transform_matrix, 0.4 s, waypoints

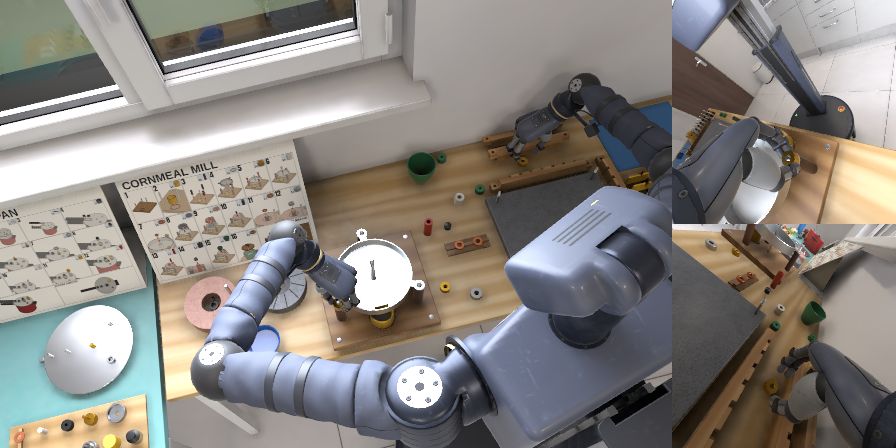R 544 -412 47, 0 0 -100, 26 97 0, 36, tips 15 22 124, 24 73 125, 7 72 125, -10 40 66, -22 39 59. L 399 221 120, 1 -1 -100, 83 56 0, 15, tips 23 -32 124, 24 -64 125, 9 -61 125, -10 -40 58, -21 -40 54. Base. Camera -47 341 1307, 46 -15 -88, -46 -88 -9
right matrix: -0.967 0.255 -0.001 0.544 0.255 0.967 0.004 -0.412 0.002 0.004 -1.000 0.047; gripper: 0.036; thumb: 0.015 0.022 0.124; index: 0.024 0.073 0.125; middle: 0.007 0.072 0.125; ring: -0.010 0.040 0.066; little: -0.022 0.039 0.059
left matrix: -0.562 0.827 0.006 0.399 0.827 0.562 -0.007 0.221 -0.009 0.001 -1.000 0.120; gripper: 0.015; thumb: 0.023 -0.032 0.124; index: 0.024 -0.064 0.125; middle: 0.009 -0.061 0.125; ring: -0.010 -0.040 0.058; little: -0.021 -0.040 0.054
base: 0.000 0.000 0.000

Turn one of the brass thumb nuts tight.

right matrix: -0.967 0.255 -0.001 0.544 0.255 0.967 0.003 -0.411 0.001 0.003 -1.000 0.048; thumb: 0.015 0.021 0.124; index: 0.024 0.073 0.126; middle: 0.007 0.072 0.126
left matrix: -0.166 0.986 0.002 0.399 0.986 0.166 0.001 0.225 0.001 0.002 -1.000 0.120; gripper: 0.000; thumb: 0.017 -0.072 0.104; index: 0.021 -0.042 0.117; middle: 0.005 -0.042 0.115; ring: -0.011 -0.042 0.056; little: -0.021 -0.041 0.052
base: 0.000 0.000 0.001
